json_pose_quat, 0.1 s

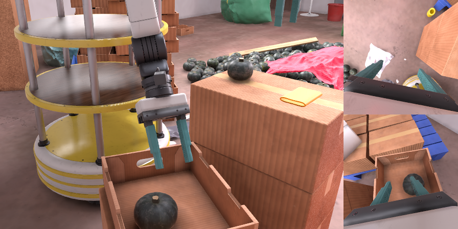R 710 -300 494, 51 -22 -83, -39 -92 0, 60. L 583 441 701, 0 0 -100, 0 -100 0, 110. Camera 1145 -771 898, -62 66 -41, 73 69 0
{"right": {"position": [0.710, -0.300, 0.494], "rotation": [0.058, 0.938, -0.193, 0.282], "gripper": 0.060}, "left": {"position": [0.583, 0.441, 0.701], "rotation": [0.000, -1.000, 0.000, 0.001], "gripper": 0.110}}

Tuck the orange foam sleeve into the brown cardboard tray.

{"right": {"position": [0.718, -0.265, 0.535], "rotation": [0.046, 0.946, -0.151, 0.284], "gripper": 0.051}, "left": {"position": [0.583, 0.440, 0.701], "rotation": [0.001, -1.000, 0.000, 0.001]}}
